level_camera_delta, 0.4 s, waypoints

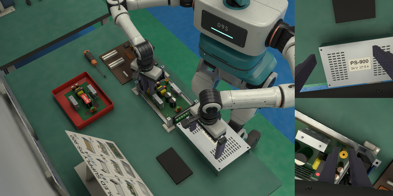R -90 1216 905, 0 100 0, -82 0 58, 24. L 123 1099 576, 0 100 0, -57 0 82, 128. Base. Camera 1267, -6 81 58, 100 8 0

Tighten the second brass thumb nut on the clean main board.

R500500500500403500476 L500500500
